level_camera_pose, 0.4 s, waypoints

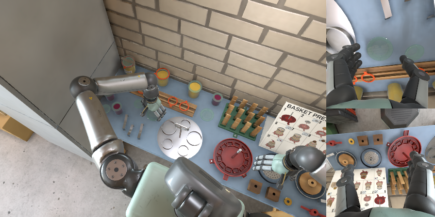R 442 1023 178, 0 100 -1, -91 0 41, 126, tips 0 -75 145, 23 74 147, 0 74 147, -23 74 147. L -72 1230 540, -1 100 0, -81 0 59, 94, tips 0 56 145, 23 -55 147, 0 -55 147, -23 -55 147. Base. Camera 1291, -1 91 41, 100 1 0
R611756294500600499409500541126t500500500i500500500m500500500r500500500 L482808385499600500419500559094t500500500i500500500m500500500r500500500 B500500500

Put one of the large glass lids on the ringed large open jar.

R611756295 L483818385499600500423500564094
